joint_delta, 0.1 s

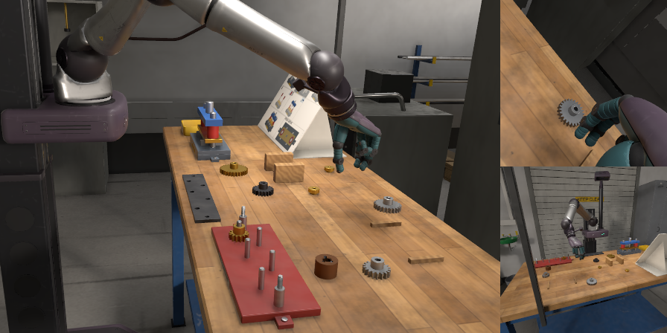R joints 55 60 33 64 6 41 -66, 629 -312 127, 0 0 -100, 94 34 0, 43, tips 15 18 124, 24 76 125, 6 76 126, -10 40 66, -21 39 59. Torso joints 762. Base. Camera 181 -1253 447, 22 92 -31, 97 -22 4

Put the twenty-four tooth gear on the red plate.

R395555459373487512581501t500500500i500500500m500500500r500500500l500500500 B500500500
